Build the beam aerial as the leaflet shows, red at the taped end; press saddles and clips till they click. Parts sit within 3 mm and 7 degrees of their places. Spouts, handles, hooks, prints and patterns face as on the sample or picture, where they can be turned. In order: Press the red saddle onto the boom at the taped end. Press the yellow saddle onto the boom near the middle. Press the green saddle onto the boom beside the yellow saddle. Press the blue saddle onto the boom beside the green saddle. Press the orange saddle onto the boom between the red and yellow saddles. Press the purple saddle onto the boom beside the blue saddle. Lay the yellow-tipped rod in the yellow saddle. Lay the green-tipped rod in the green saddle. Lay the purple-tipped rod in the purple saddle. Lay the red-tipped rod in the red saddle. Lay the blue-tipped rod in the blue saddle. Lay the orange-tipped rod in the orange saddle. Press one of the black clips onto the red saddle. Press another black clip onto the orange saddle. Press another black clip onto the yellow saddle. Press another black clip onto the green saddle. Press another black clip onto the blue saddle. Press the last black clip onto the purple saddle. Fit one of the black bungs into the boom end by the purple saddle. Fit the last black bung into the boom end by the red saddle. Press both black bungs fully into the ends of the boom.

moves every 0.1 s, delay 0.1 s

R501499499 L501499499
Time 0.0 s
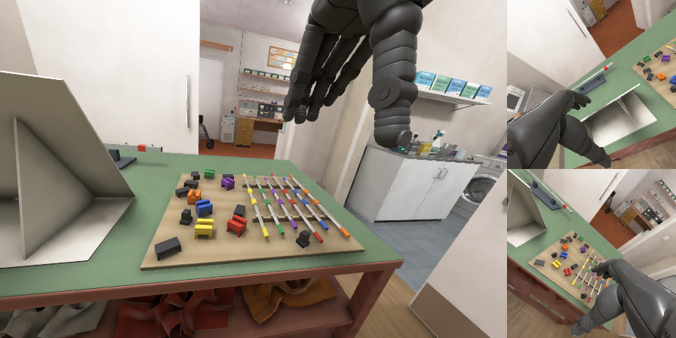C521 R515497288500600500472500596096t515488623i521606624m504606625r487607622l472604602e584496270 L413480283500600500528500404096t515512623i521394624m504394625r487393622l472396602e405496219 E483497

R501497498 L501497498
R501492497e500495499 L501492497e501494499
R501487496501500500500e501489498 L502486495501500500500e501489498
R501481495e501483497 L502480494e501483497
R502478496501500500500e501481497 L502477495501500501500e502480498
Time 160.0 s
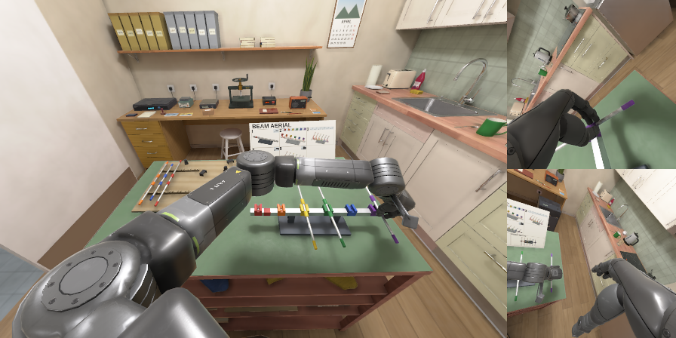C538 R593505295500600500561500579096t515488623i521606624m504606625r487607622l472604602e608504220 L602610337502597525400503495004t514464624i523445625m506443624r490457556l478458551e499564334 E538536

L498504501t502488496i499506498m500504499
L499503502499500500500t501492498i500504499m500502500r500501502l501501501
L499500504497500500500r500502503l501501502
L499499505492499500500i499505498r500502503l501501503
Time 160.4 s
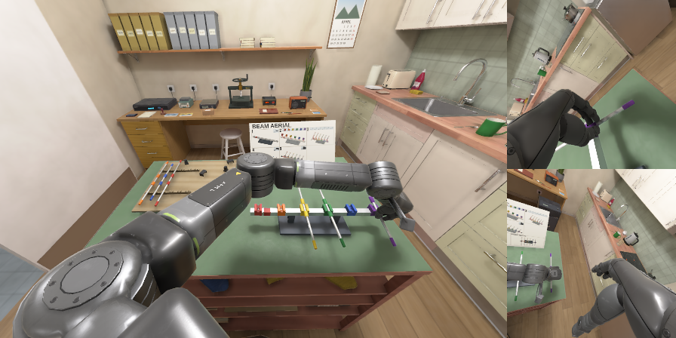C537 R593505295500600500561500579096t515488623i521606624m504606625r487607622l472604602e608504221 L602611337502597524400503495005t515464625i524445626m506443625r490457557l478458552e499565335 E538536

L498498505489499500500t500492497m500502499r500501503l500501503
L498499505487500500500
L498499505488500500500
hold
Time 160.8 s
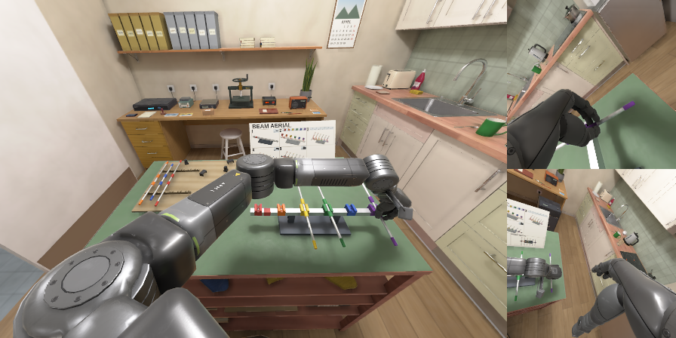C537 R593505295500600500561500579096t515488623i521606624m504606625r487607622l472604602e608504221 L602611338502600508400502495005t515464624i524445625m506442625r490459561l478460555e499566334 E538536

Lt500491497
L498500502499500500500
Lt500489497i498506498m500504499r500500499l501500499
hold
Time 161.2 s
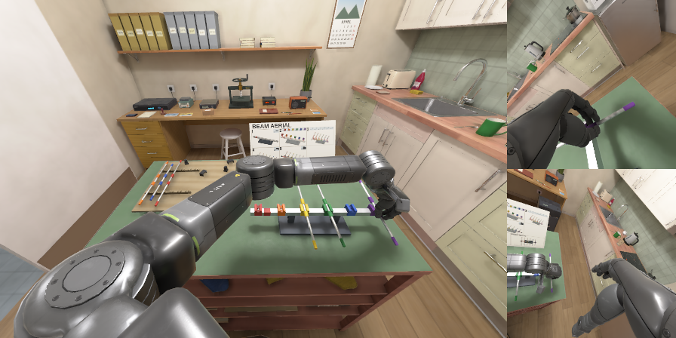C537 R593505295500600500561500579096t515488623i521606624m504606625r487607622l472604602e608504221 L602611338502600505400502495005t515464624i524445626m506442625r490459560l478460555e499566334 E538536

Lt500487496m500505498r500499498
L498497501
L498492500t500485495i499508497m499506498r500499498l500499498
L498488500
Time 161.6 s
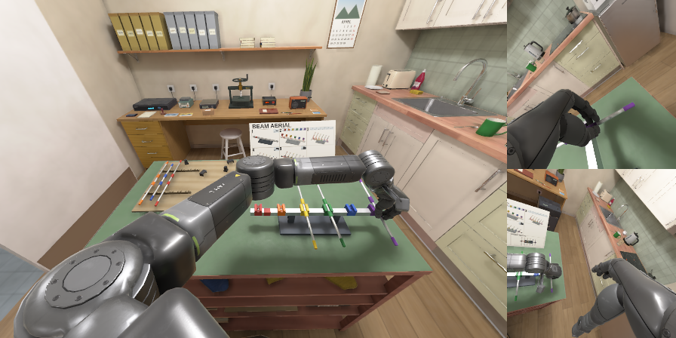C537 R593505295500600500561500579096t515488623i521606624m504606625r487607622l472604602e608504221 L602611338502600505400502495004t515463624i523445626m507442625r490458559l479460554e499566334 E538536

L498488499
L499491498t500491497i498505498m500505498
L499494498t500493498i499504499m500504498
Lr500500501l500500501
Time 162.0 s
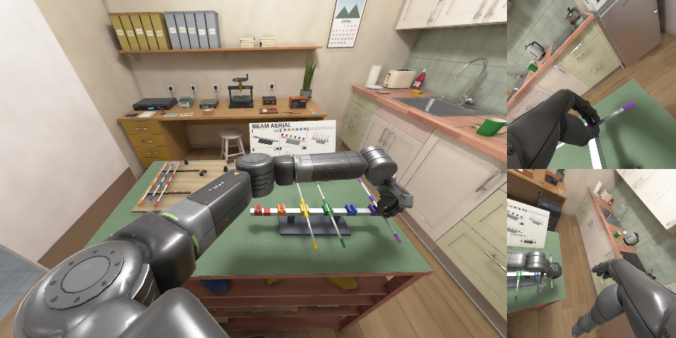C538 R593505295500600500561500579096t515488623i521606624m504606625r487607622l472604602e608504220 L602607337502600505400502495004t515463624i524446625m506442625r490458558l479459552e499564334 E538536

hold
hold
L499503498502501500500
L499507497503503500500
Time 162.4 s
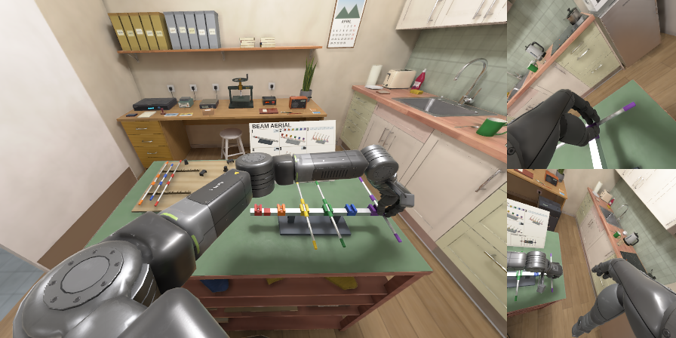C538 R593505295500600500561500579096t515488623i521606624m504606625r487607622l472604602e608504220 L602607337502600506400502495004t514464625i524446626m506442625r490458559l478459553e499565334 E538536

L499510497503503500500r500501501l501501501
L499509498
L498507499
L498503500
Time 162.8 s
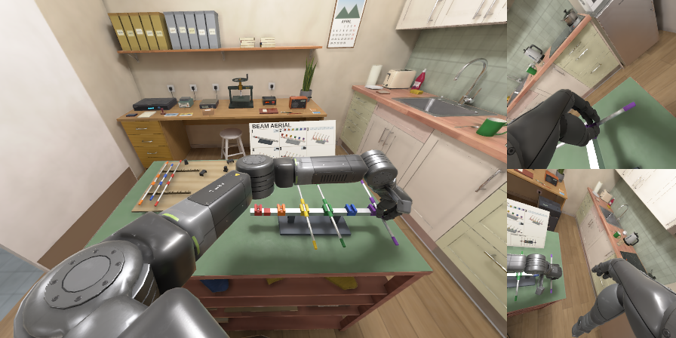C538 R593505295500600500561500579096t515488623i521606624m504606625r487607622l472604602e608504220 L602611336502600508400502498004t514464625i524446626m506442625r490459559l479460554e499566334 E538536

L499500502499500500500
L499499502497500500500
L499499503492500500500
L499499503488500500500
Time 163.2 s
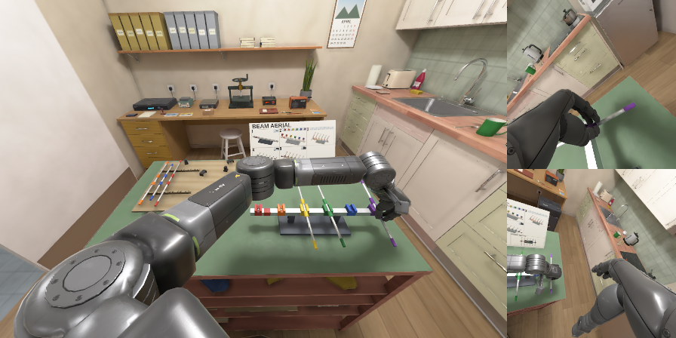C538 R593505295500600500561500579096t515488623i521606624m504606625r487607622l472604602e608504220 L602611337502600506400502498004t515464625i524446626m506442625r490459560l479460554e499567334 E538536

L499499503487500500500
L498499502489500500500
L498499501493500500500i499503499r499500501l500500501
hold
